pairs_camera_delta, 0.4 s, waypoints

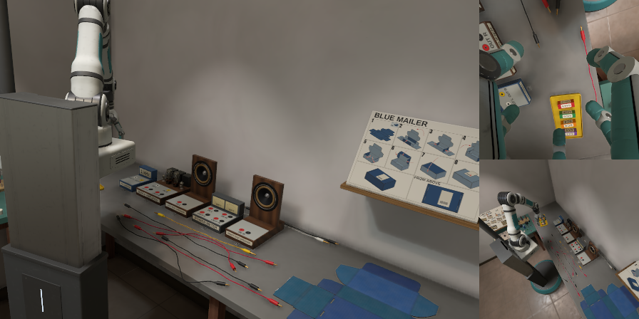R -589 -80 1613, -9 95 30, -94 -18 28, 103, tips 0 -72 148, 59 -19 151, 26 35 152, -37 51 151, -59 -19 151. Base. Camera 787, 9 -95 -30

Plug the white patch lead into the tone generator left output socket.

rotation rx=+0.1 ry=+0.0 rz=+0.0 grip=-28 thumb thumb_x=+0 thumb_y=+13 thumb_z=-2 index index_x=-8 index_y=+3 index_z=-2 middle middle_x=-14 middle_y=-19 middle_z=-7 ring ring_x=+5 ring_y=-7 ring_z=-2 little little_x=+8 little_y=+3 little_z=-2
